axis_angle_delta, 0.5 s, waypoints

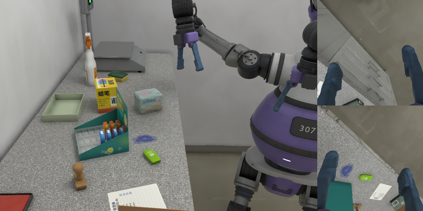R 284 -450 258, 13 24 -96, 55 79 27, 100. L 437 -82 240, 0 0 -100, 0 100 0, 100. Camera 1213 -182 607, -82 -34 -47, -39 92 2

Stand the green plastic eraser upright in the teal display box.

right position: 6.3 -4.3 -7.3; rotation: 0.37 0.25 -0.89 34.1
left position: 0.0 0.0 0.0; rotation: 0.74 0.17 0.65 0.1
